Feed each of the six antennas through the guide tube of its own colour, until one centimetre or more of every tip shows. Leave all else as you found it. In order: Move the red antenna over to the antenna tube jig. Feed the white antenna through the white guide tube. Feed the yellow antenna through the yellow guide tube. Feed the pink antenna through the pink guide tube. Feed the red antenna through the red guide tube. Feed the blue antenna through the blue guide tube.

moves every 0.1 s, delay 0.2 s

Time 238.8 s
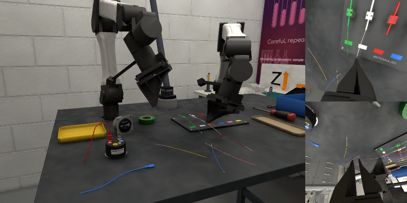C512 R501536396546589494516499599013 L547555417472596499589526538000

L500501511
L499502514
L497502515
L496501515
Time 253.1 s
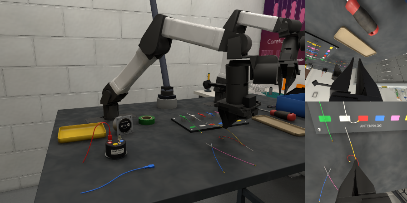C512 R559555405511598514588484545000 L621537442465588467578507437013

R546501530505514495500
R544501530505514495500
R537502527504512496500
R528503522502509497500
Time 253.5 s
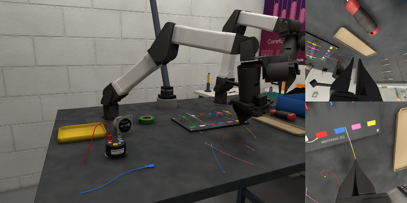C512 R576555416520597517593476528000 L621537442465588467578507437013

R516505517
R507505513
R502504508500501500500
R500503505
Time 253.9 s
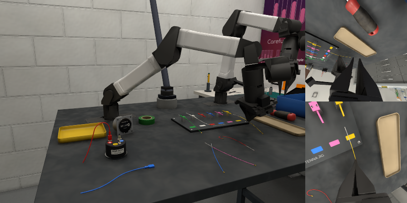C512 R583556423523596517594473520000 L621537442465588467578507437013

hold
hold
hold
R500499502
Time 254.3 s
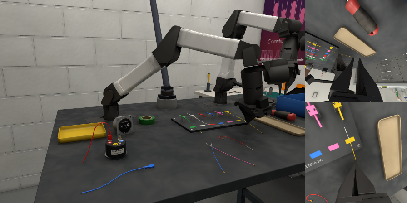C512 R583557424523596517594473519000 L621537442465588467578507437013

R500498505
R500498505
R500498505
hold
hold
